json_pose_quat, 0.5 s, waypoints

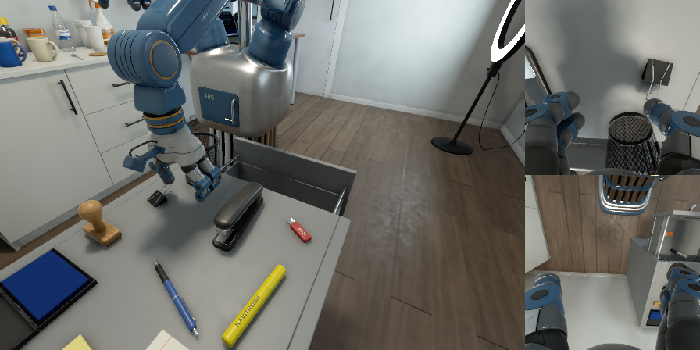R 411 -91 568, 0 0 -100, 0 100 0, 115, tips 0 -72 116, 15 70 117, -15 70 117. L 625 265 286, -7 6 -100, 5 -100 -6, 69, tips 0 47 115, 15 -45 117, -15 -45 117. Camera 879 565 569, -72 -38 -58, -48 88 3
{"right": {"position": [0.411, -0.091, 0.568], "rotation": [0.000, 0.000, -1.000, 0.000], "gripper": 0.115, "thumb": [0.000, -0.072, 0.116], "index": [0.015, 0.070, 0.117], "middle": [-0.015, 0.070, 0.117]}, "left": {"position": [0.625, 0.265, 0.286], "rotation": [0.029, -0.999, -0.025, 0.034], "gripper": 0.069, "thumb": [0.000, 0.047, 0.115], "index": [0.015, -0.045, 0.117], "middle": [-0.015, -0.045, 0.117]}}

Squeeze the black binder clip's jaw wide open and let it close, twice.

{"left": {"position": [0.623, 0.266, 0.266], "thumb": [0.000, 0.047, 0.116], "index": [0.015, -0.046, 0.117]}}
